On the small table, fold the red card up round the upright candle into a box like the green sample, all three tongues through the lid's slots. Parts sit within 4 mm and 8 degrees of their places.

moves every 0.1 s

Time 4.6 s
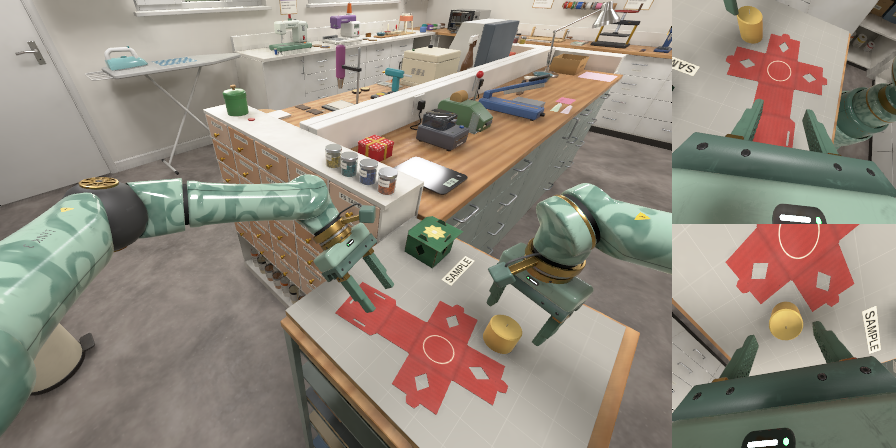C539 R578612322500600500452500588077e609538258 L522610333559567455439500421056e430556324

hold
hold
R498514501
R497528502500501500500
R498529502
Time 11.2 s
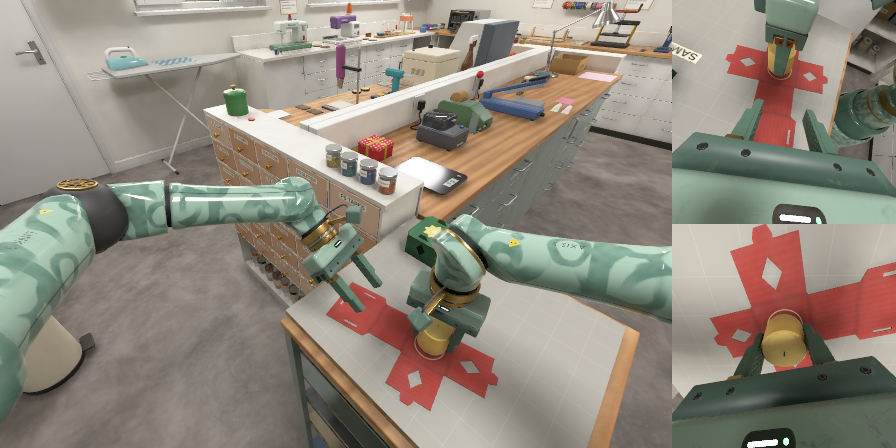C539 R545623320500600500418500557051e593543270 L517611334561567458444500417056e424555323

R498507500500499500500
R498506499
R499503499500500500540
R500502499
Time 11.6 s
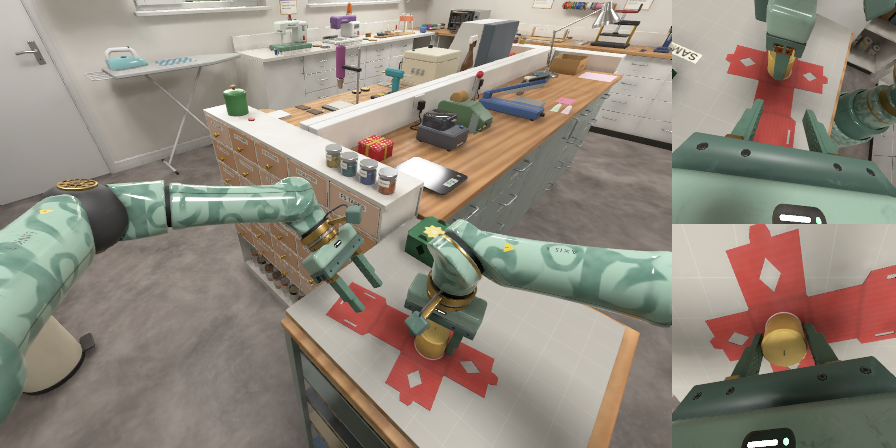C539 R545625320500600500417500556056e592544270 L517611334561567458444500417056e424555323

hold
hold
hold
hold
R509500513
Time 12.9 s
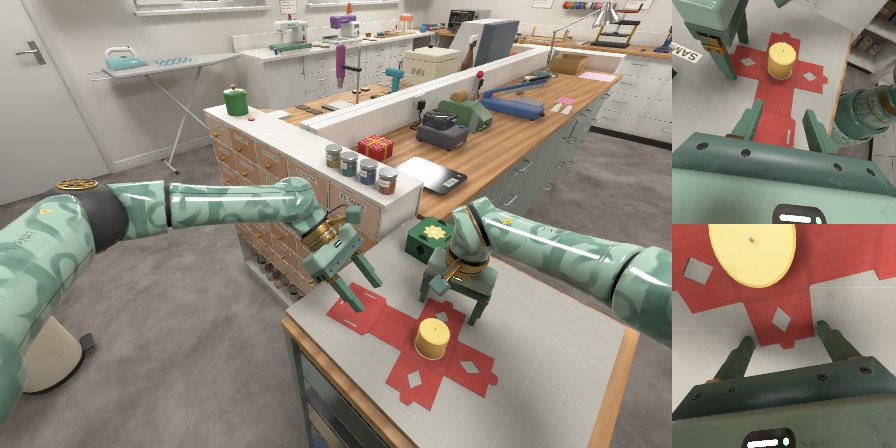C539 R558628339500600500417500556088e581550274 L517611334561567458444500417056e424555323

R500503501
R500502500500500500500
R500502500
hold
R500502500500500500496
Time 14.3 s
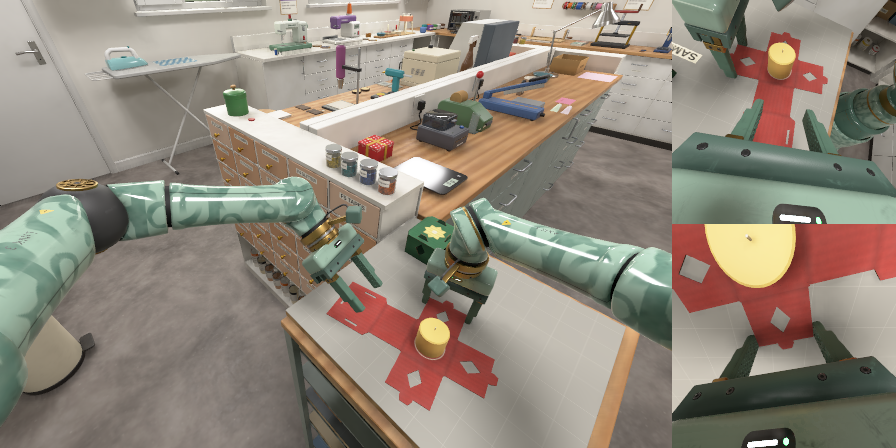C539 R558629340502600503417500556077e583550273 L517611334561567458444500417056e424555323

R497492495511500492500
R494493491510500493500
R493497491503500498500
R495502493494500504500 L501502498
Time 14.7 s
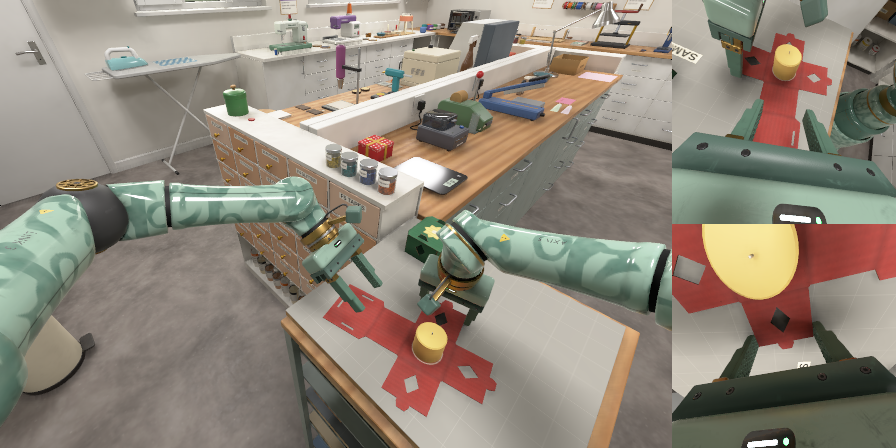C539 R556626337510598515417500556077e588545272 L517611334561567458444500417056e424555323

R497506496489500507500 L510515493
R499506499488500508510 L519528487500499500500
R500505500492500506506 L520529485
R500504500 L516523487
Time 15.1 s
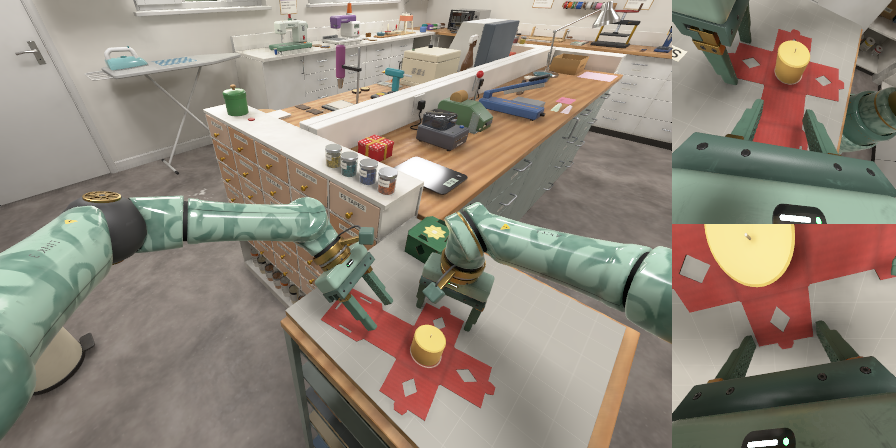C539 R555629336500600500417500556082e583549273 L524620329562567458444500417056e429561323

L509513493
hold
L500500500
hold
hold
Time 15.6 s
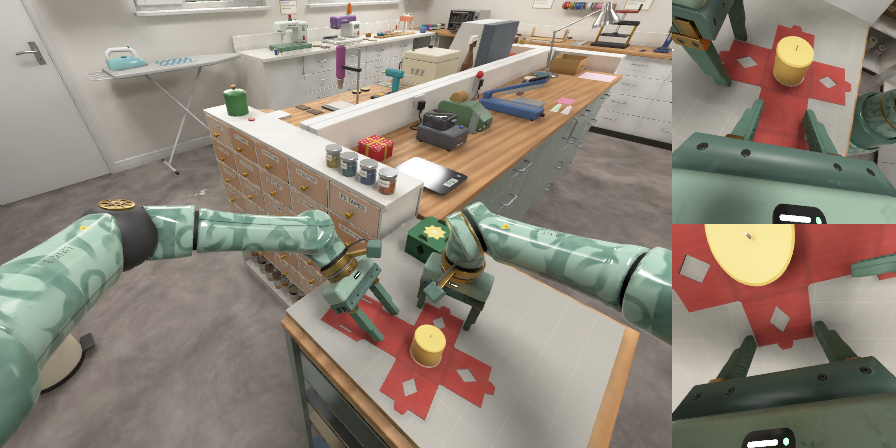C539 R555629336500600500417500556082e583549273 L526624328562567459444500417056e431563323

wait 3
L501499500
hold
hold
L500500500
hold
L500501500
L501506499499500501500
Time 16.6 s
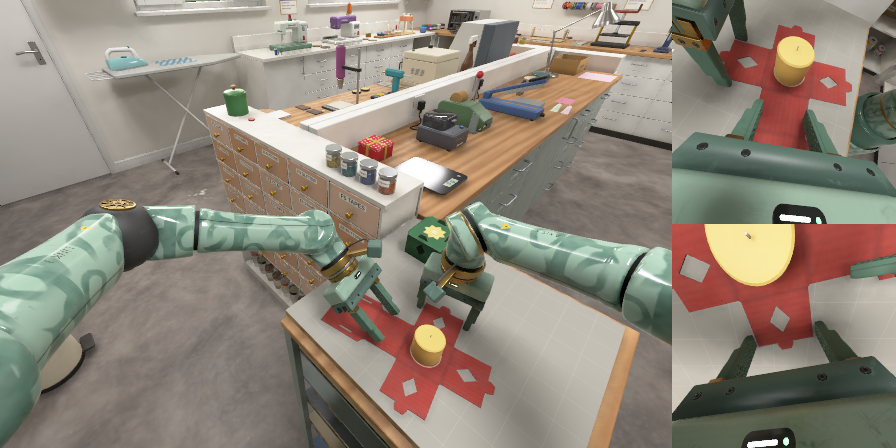C539 R555629336500600500417500556082e583549273 L526624328562567459445500417056e431563323

R500503499500500500491 L501511499499501501500
L500511500
R500502499 L500508500
R500499499 L499509499
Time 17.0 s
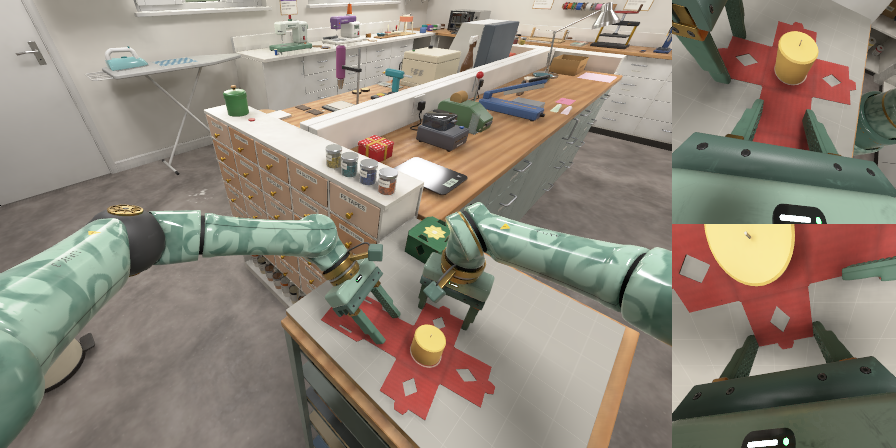C539 R556629337500600500417500556077e583549274 L527627328562566458444500417056e433565323

R499495499501500499496
R499489498503500498500
R498486496503500498500
R496483493504500497500
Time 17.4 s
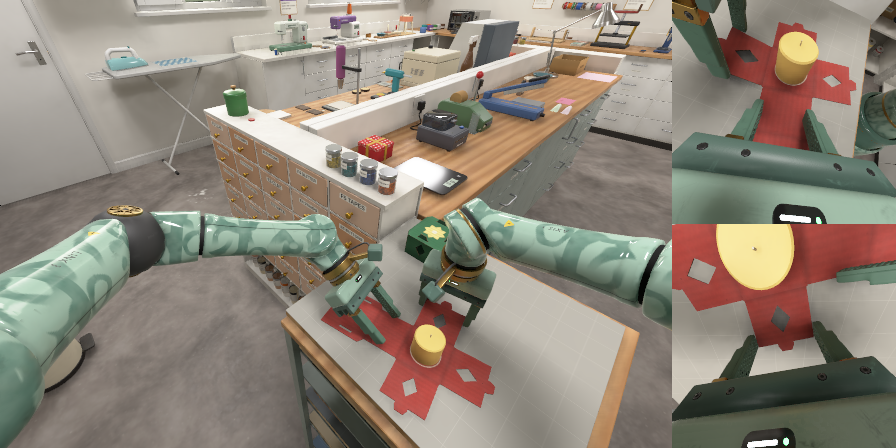C539 R555625336503600504417500556077e586546273 L527627328562566458444500417056e433565323

R494482491505500497500
R492482487506500496500e513485495
R489483483506500496500
R487487480506499496500
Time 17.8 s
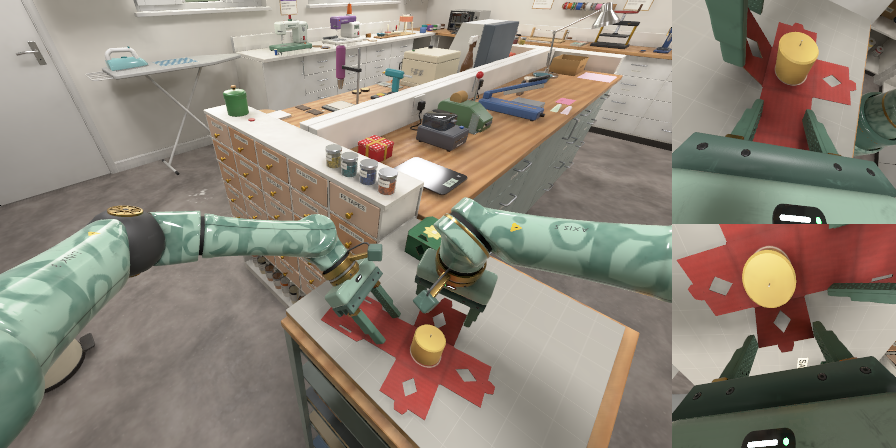C539 R551616330510598516418500557077e591539271 L527627328562566458444500417056e433565323

R487492480506499496500
R488497481503500497500
R489500483
R492502487
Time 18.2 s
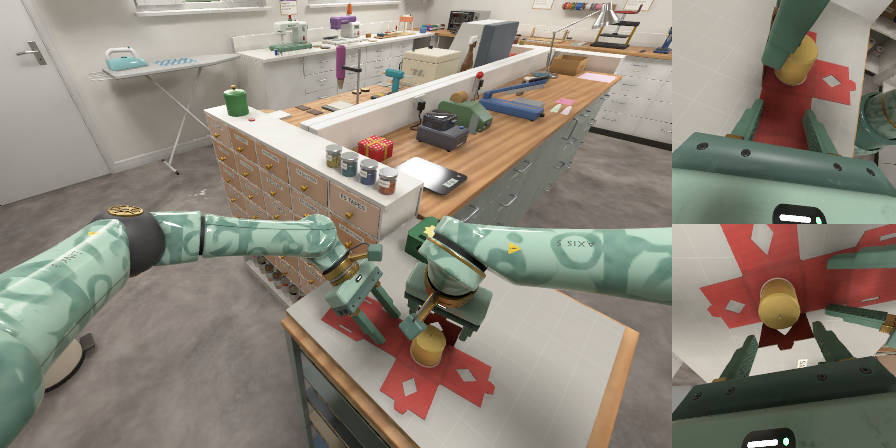C539 R546615323514597520417500556077e593534270 L527627328562566458444500417056e433565323

R494502491
R497502495
R499501498500500500515
R500501499
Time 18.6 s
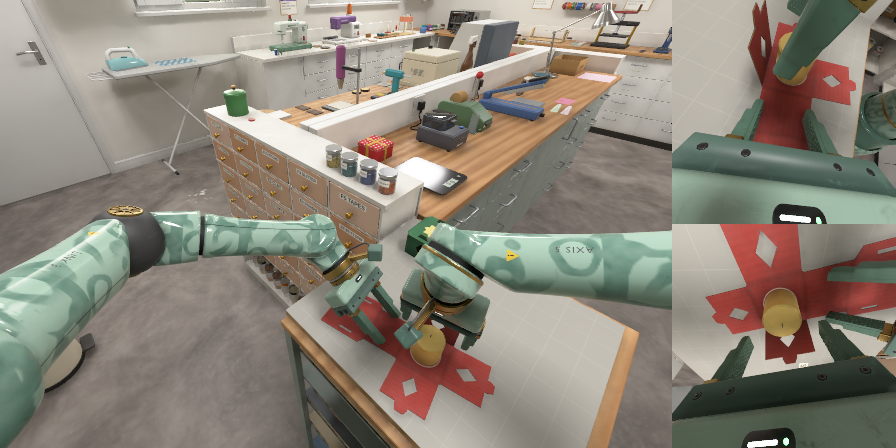C539 R545615320514597520417500556092e592534270 L527627328562566458444500417056e433565323

hold
hold
R498501498499500501500
R491506487496500503500
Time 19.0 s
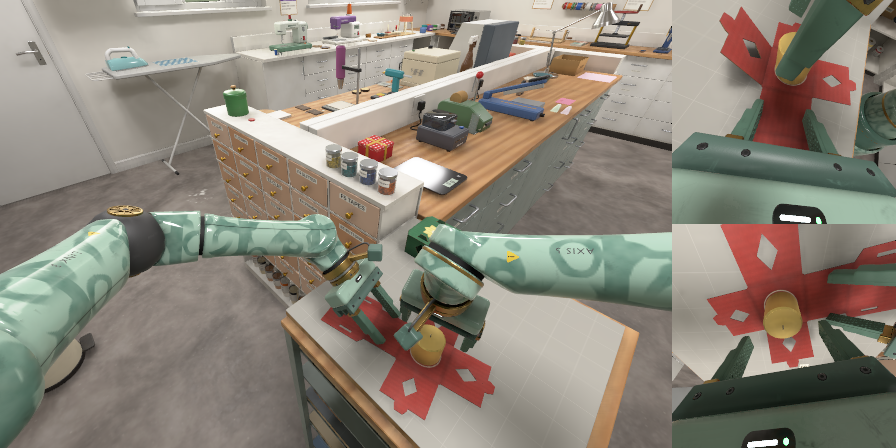C539 R544616319513597519417500556092e593534270 L527627328562566458444500417056e433565323

R482511474492500505500
R476514466490500507500
R475516463490500507500
R479516467491500506500
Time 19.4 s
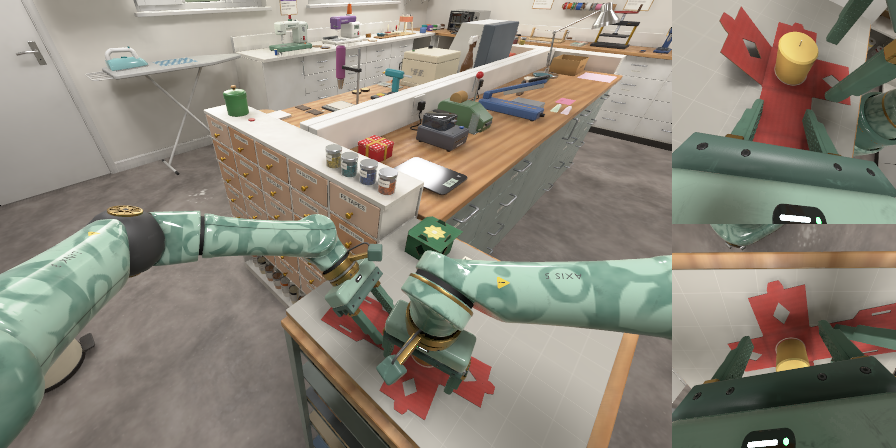C539 R535621306504600507417500556092e593539270 L527627328562566458444500417056e433565323

R483514475493500505500
R489512484496500503500
R494511492
R498507497499500500500
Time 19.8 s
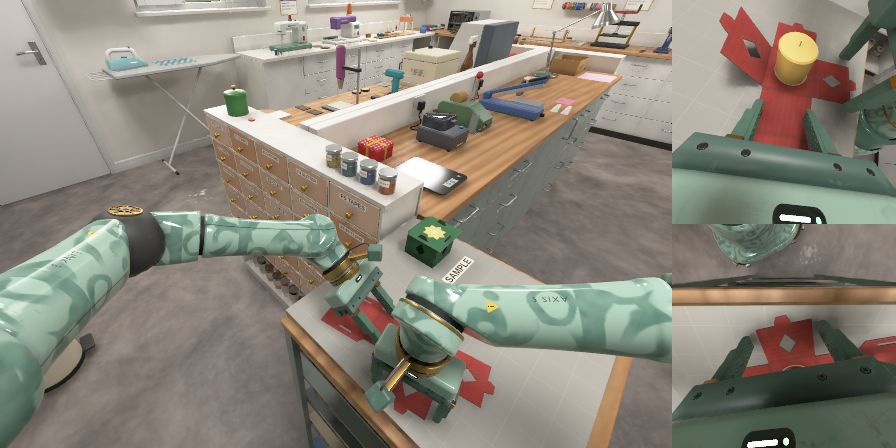C539 R529627298500600500417500556092e592544271 L527627328562566458444500417056e433565323

R500502500
hold
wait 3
R501501501
hold
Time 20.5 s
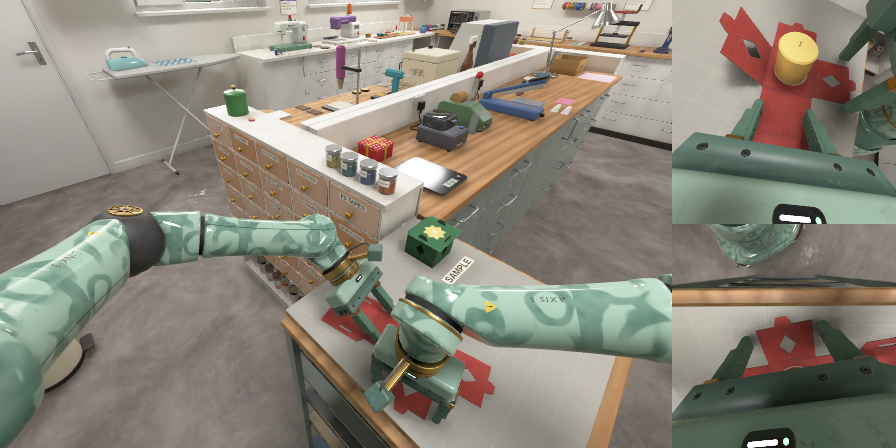C539 R529627298500600500417500556092e592545271 L527627328562566458444500417056e433565323

hold
R500500501
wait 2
R500503501
R499506501501500500495
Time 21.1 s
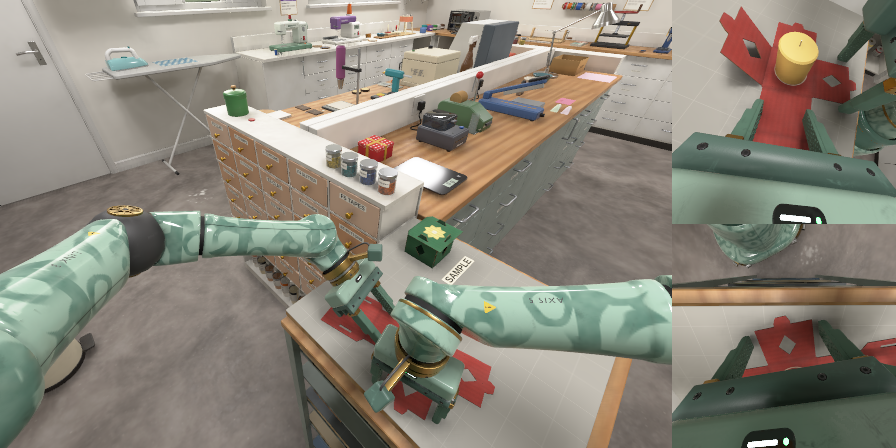C539 R529628298500600500417500556092e592545271 L527627328562566458444500417056e433565323

R499505500
R501503500500500500494
R501504500
R500504501500500500490
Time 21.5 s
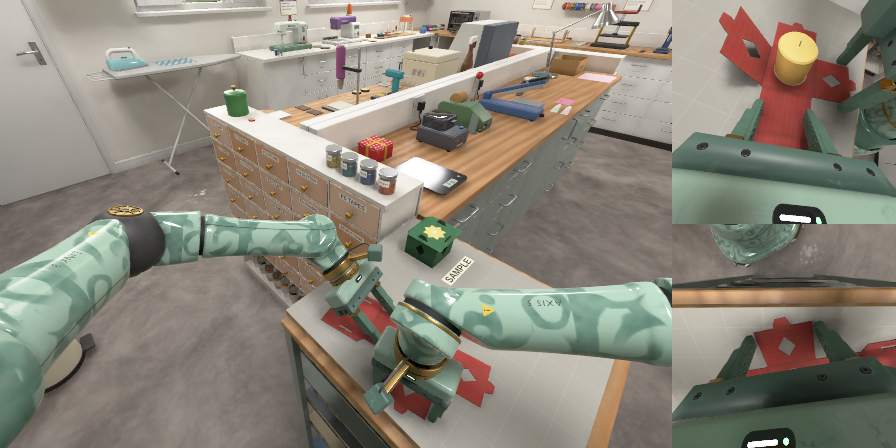C539 R529629298500600501417499556083e591546271 L527627328562566458444500417056e433565323

hold
R500503501
R501500501499500501500
R501495501
R501490502498500502500
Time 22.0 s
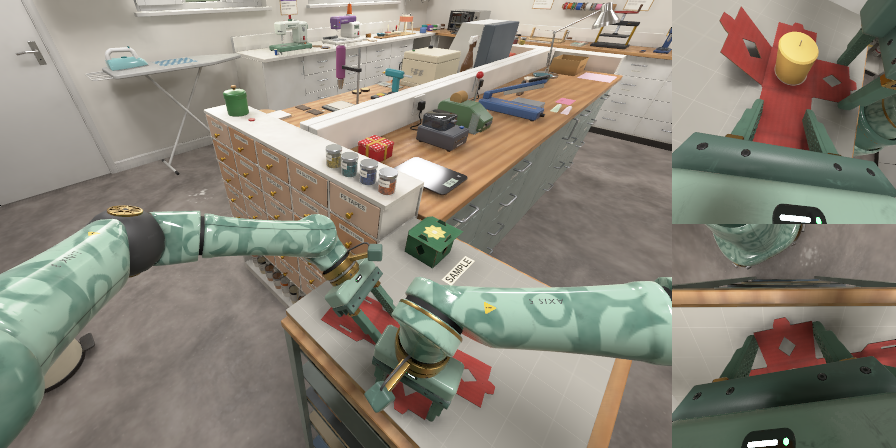C539 R529628298499600499417500556077e592545270 L527627328562566458444500417056e433565323

R502486503497500503500
R504484506496500503500
R505482509495500503500
R509481513494500504500
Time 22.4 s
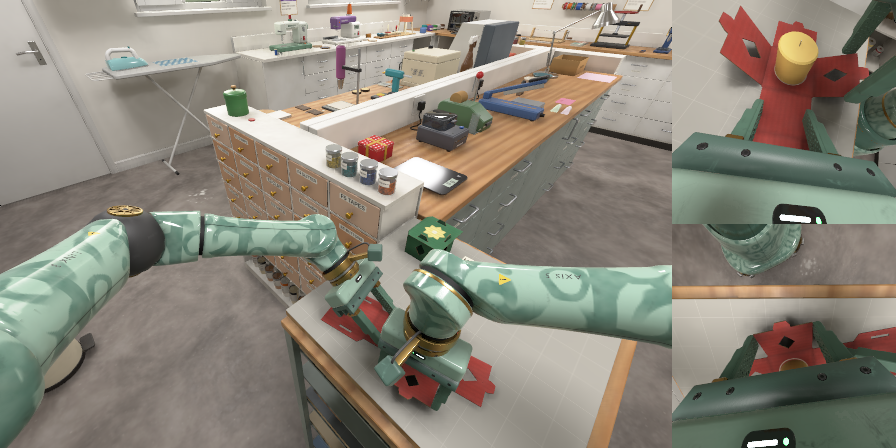C539 R531621300494599492418499557077e594543270 L527627328562566458444500417056e433565323

R511483516493500505500
R513488519493500505500
R514491520494500504500
R513496519
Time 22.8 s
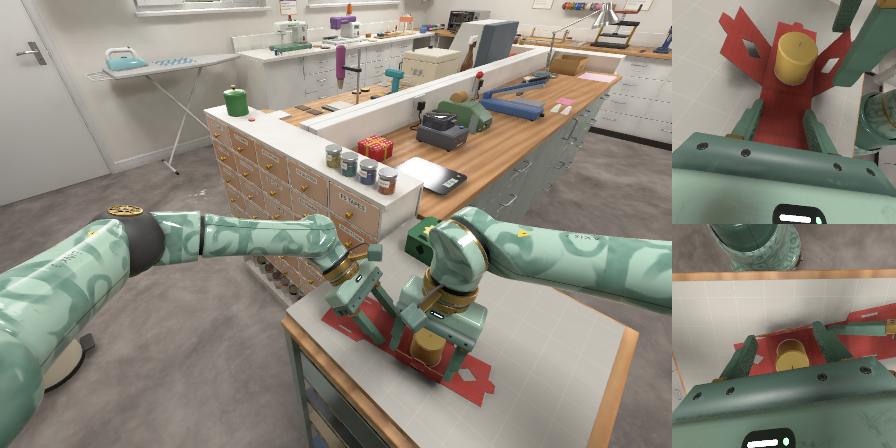C539 R536615308486597481418499557077e595541269 L527627328562566458444500417056e433565323

R511499517499499500500
R509501514
R507501510
R504501506
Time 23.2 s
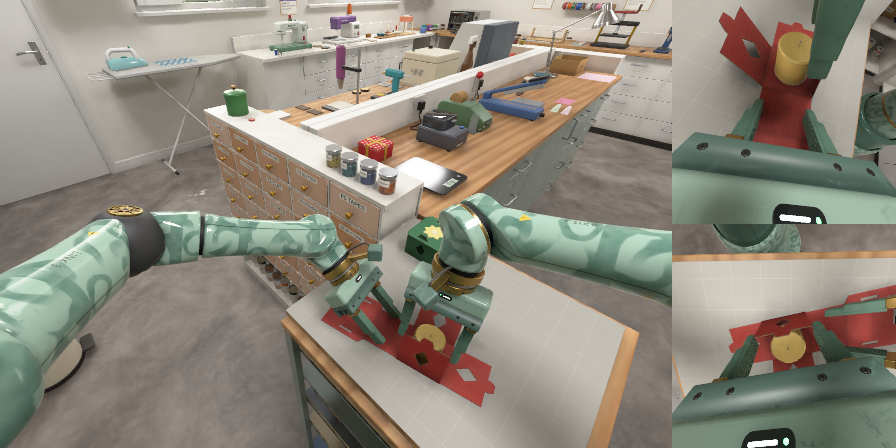C539 R540615313486597480417499556077e593541270 L527627328562566458444500417056e433565323

R502500503501500500515
hold
R500500501
hold
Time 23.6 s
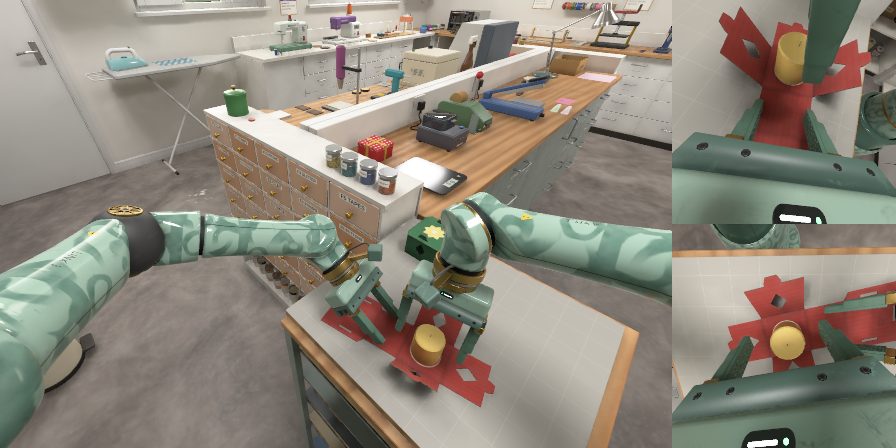C539 R540615314486597481417499556092e593541270 L527627328562566458444500417056e433565323

R501500500500503499500
R507499497500517497500
R514498494500531495500e522502488
R518497492501537494500
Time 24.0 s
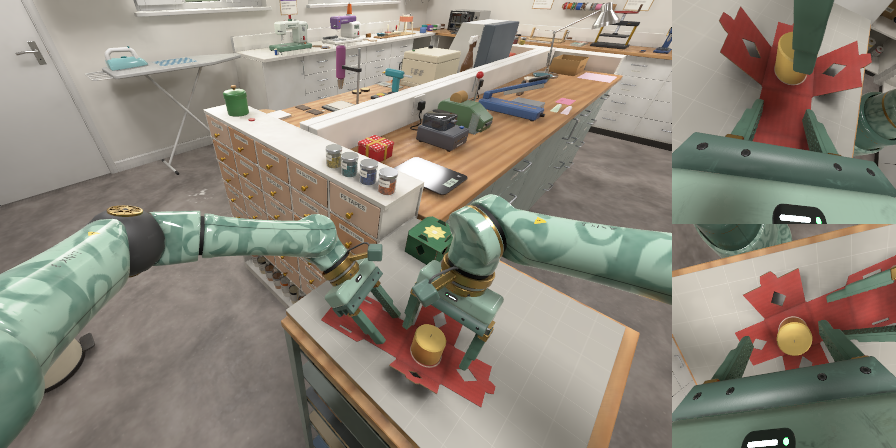C539 R543614313486598485434502575092e598541268 L527626328562566458444500417056e433565323

R519498492501538494500
R518498492501538494500
R518500492500539493500
R518503492500539493500
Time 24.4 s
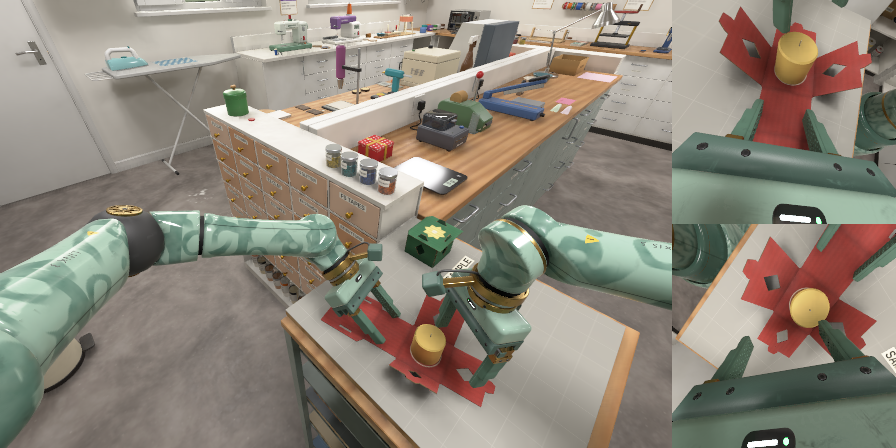C539 R551613309489599494487504599092e607540261 L527626328562566458444500417056e433565323

R518505492501538494500
R519506492501538494500
R518509492501537494500
R513519494500527495500
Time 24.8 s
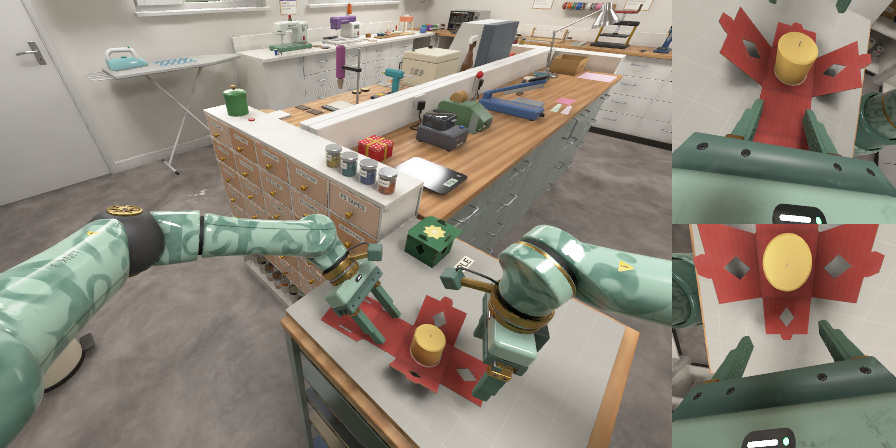C539 R558615306496600500537502593092e612542256 L527626328562566458444500417056e433565323

R508527497500516497500
R504524499500508499500
R501517500
R500509500
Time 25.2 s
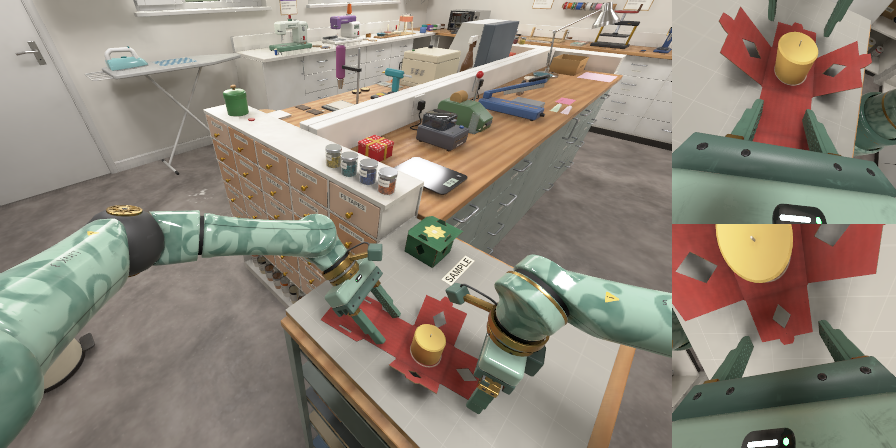C539 R561626304499600500557500582092e612548256 L527626328562566458444500417056e433565323

R500503501
hold
hold
R500504501499499499500
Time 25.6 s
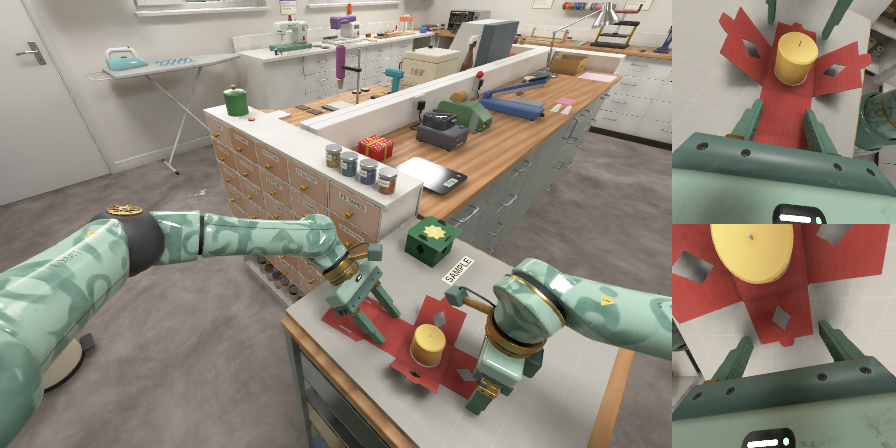C539 R562627304499600500557500582092e612548256 L527626328562566458444500417056e433565323

R500507501499499499495
R500506501
R500504501500500500496
hold
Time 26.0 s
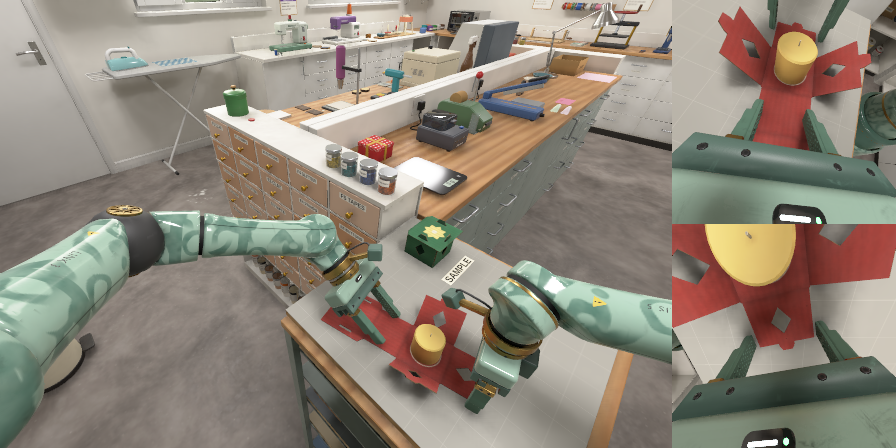C539 R562629305500600500556500583084e611549257 L527626328562566458444500417056e433565323

R500504501500500500489
hold
R500503501
R500501501497500497500
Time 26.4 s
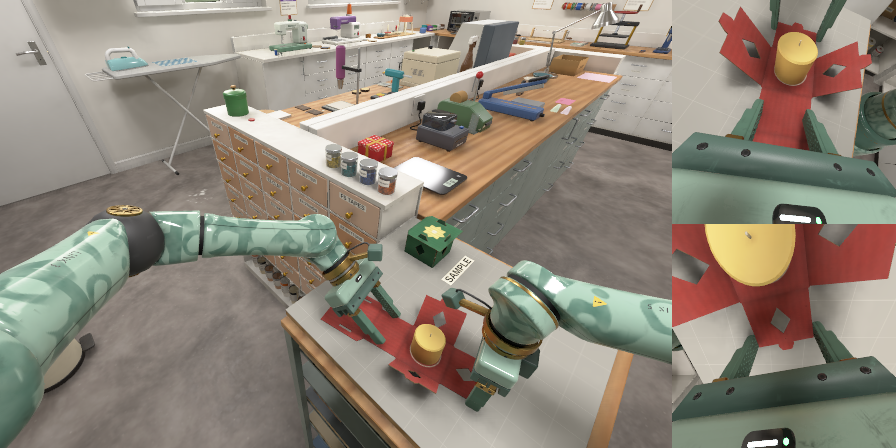C539 R561628305501600499556500583077e611549257 L527626328562566458444500417056e433565323

R500497501495500493500
R499495501493500490500
R499493502491500487500
R498492502490500486500
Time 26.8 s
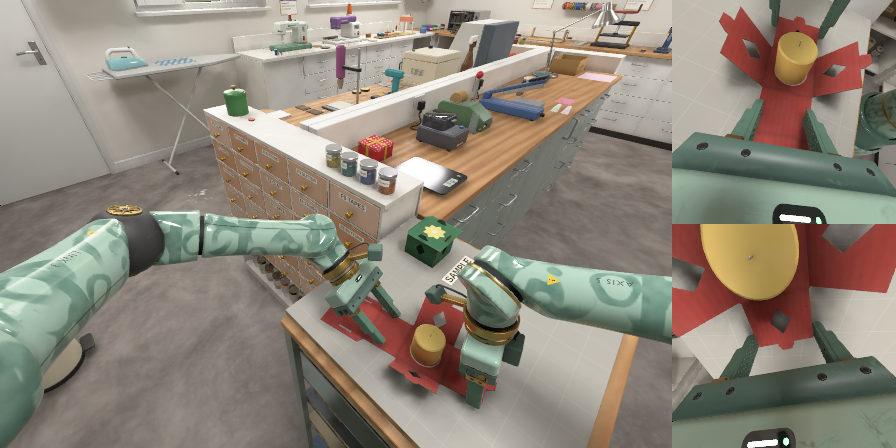C539 R561626304515598489556500583077e602545264 L527626328562566458444500417056e433565323

R497490503492500488500
R494487505
R491485507502500502500
R488484509508500511500
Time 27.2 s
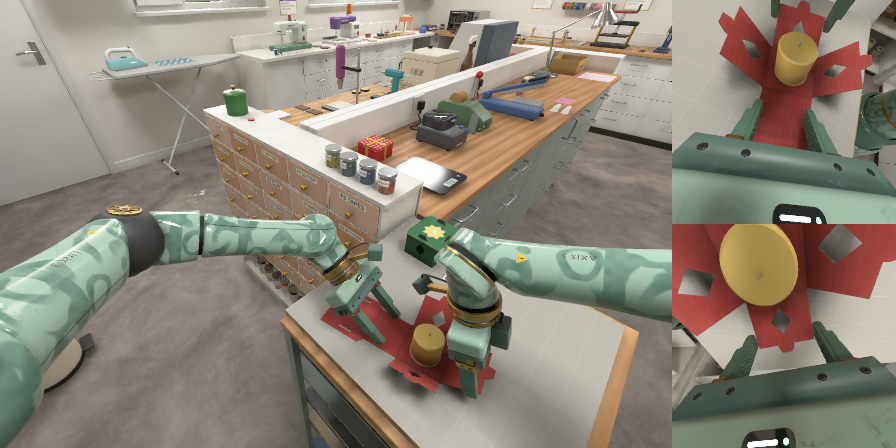C539 R559620306523596484556500583077e595540269 L527626328562566458444500417056e433565323

R485484511513500519500
R484486512517499525500
R483488512519499529500e542526465
R483491512520500530500
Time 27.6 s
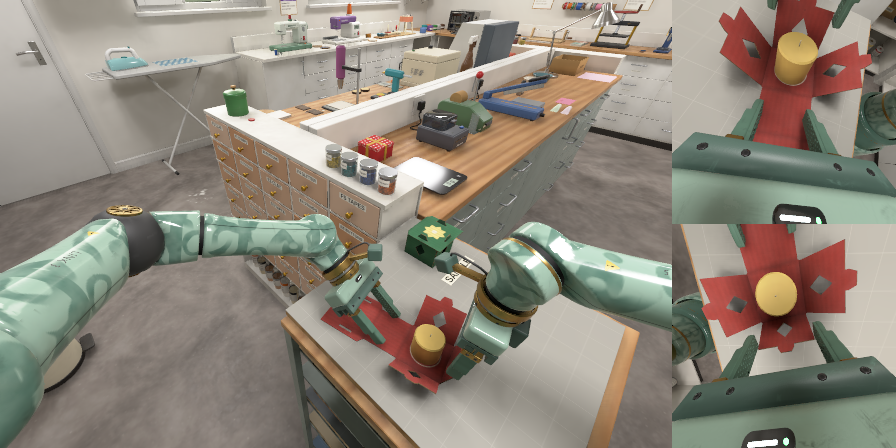C539 R552614311485598510556500583077e610545258 L527626328562566458444500417056e433565323

R484495511521500530500
R487498510520500530500
R490500507518500528500
R494502505515500523500
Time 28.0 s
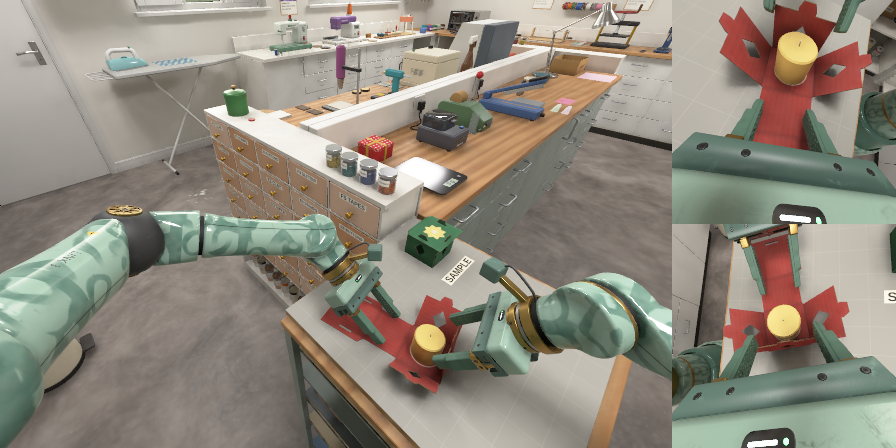C539 R547613314447577536556500583077e621562240 L527626328562566458444500417056e433565323

R497503503512501518515
R499503502507501510500
hold
hold
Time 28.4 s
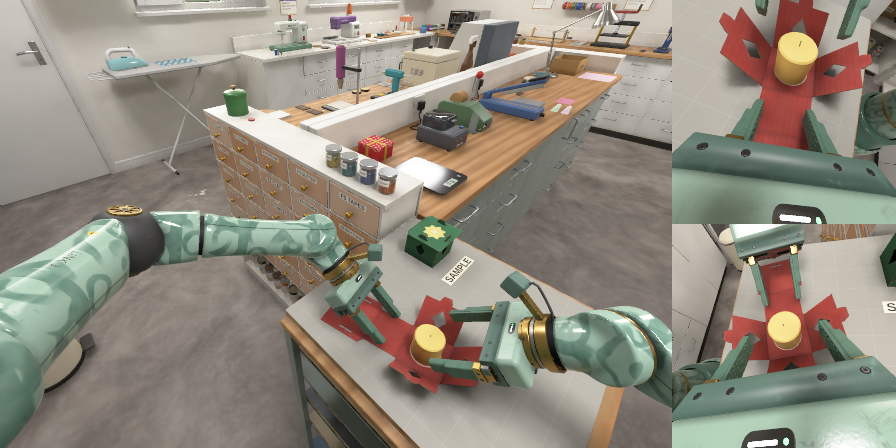C539 R546613315438566543556499583092e623569233 L527626328562566458444500417056e433565323

R502502499500500501514
R512506491504497508500
R523512485509493515504
R524517487509489516500
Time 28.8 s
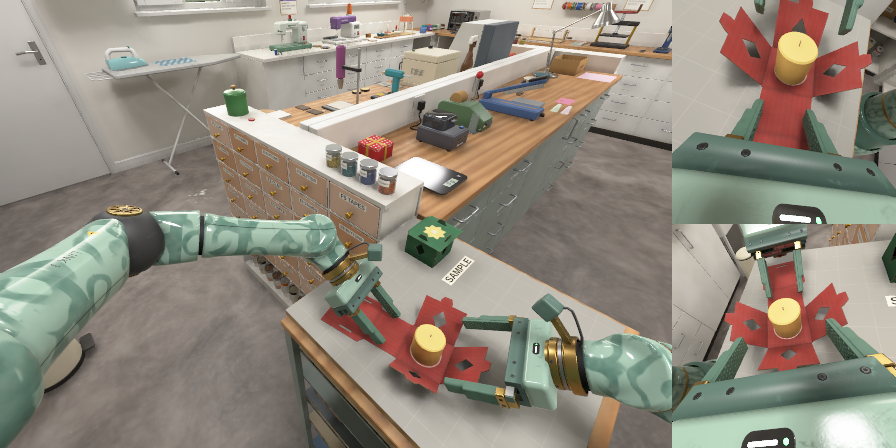C539 R553617310426553543550500586110e624573224 L527626328562566458444500417056e433565323

R519521492507486513500
R513519498504485508500
R511515500502486503500
R507508501501491501500
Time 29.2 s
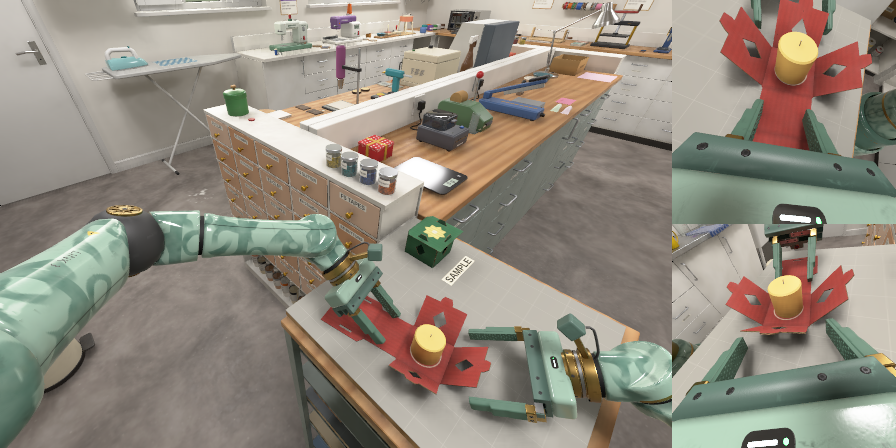C539 R558624309414543530533500594110e620581224 L527626328562566458444500417056e433565323

hold
hold
hold
hold
